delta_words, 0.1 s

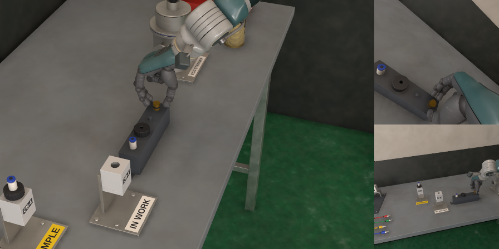R -57 762 1020, 0 100 0, -95 0 32, 26, tips 15 27 125, 24 67 126, 6 67 126, -9 40 66, -21 39 60. Base. Camera 836, 1 63 78, 100 -1 0

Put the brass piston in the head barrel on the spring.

R down 7 tipaway 0 open 1t500500500i500500500m500500500r500500500l500500499 B500500500
